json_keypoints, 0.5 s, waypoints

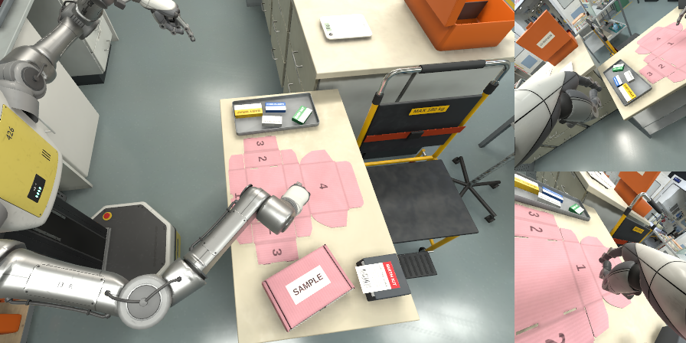R 829 -95 862, 6 6 -100, 71 70 9, 0, tips 27 85 101, 31 119 131, 6 43 70, -10 40 64. L 491 463 1110, 0 0 -100, -100 0 0, 0, tips 27 -86 102, 31 -119 131, 6 -43 71, -11 -41 63. Base. Camera 671 -430 1728, 6 48 -88, 99 -12 0
{"right": {"points": [821.2, -102.4, 981.8, 821.6, -102.0, 861.4, 835.7, -88.0, 863.2], "thumb": [27.3, 85.5, 101.4], "index": [31.2, 118.8, 130.8], "middle": [5.9, 43.4, 70.3], "ring": [-10.5, 40.4, 63.6]}, "left": {"points": [491.3, 463.5, 1230.0, 481.1, 463.3, 1110.0, 501.1, 463.3, 1109.9], "thumb": [27.3, -85.7, 101.8], "index": [31.2, -118.8, 131.4], "middle": [5.9, -43.5, 70.6], "ring": [-10.7, -40.6, 63.1]}, "base": [0.0, 0.0, 0.000]}

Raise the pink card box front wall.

{"right": {"points": [821.8, -102.2, 909.6, 822.2, -101.9, 789.2, 836.3, -87.8, 790.9], "thumb": [27.3, 85.1, 102.2], "index": [31.2, 118.7, 130.9], "middle": [5.4, 42.9, 69.4], "ring": [-10.5, 40.4, 63.5]}, "left": {"points": [545.0, 406.5, 1174.0, 536.8, 406.7, 1053.8, 556.5, 403.7, 1054.1], "thumb": [27.2, -86.0, 102.2], "index": [31.4, -119.3, 131.2], "middle": [5.6, -42.6, 70.0], "ring": [-10.6, -40.7, 63.0]}, "base": [0.1, -0.2, 0.000]}
